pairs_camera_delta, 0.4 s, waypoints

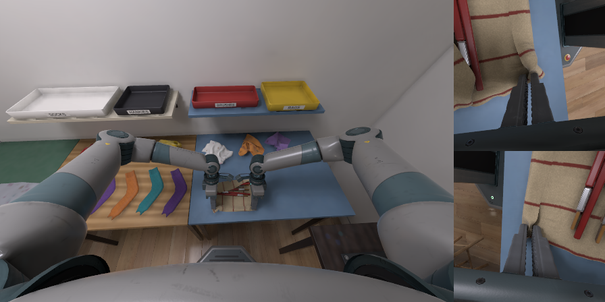R 137 282 776, 1 87 50, -1 -50 87, 9. L -68 280 777, 0 87 50, 0 50 -87, 6. Base. Head 0 52. Camera 806, 0 -62 -79

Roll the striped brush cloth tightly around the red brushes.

R: position x=+1 y=-4 z=-1 rotation rx=+0.4 ry=-0.2 rz=+0.2 grip=+27 | L: position x=-1 y=-4 z=-1 rotation rx=+0.5 ry=+0.0 rz=-0.1 grip=+14 | base forward=+0 left=+0 turn_left=+0.0 | head pan=+0.0 tilt=-0.1
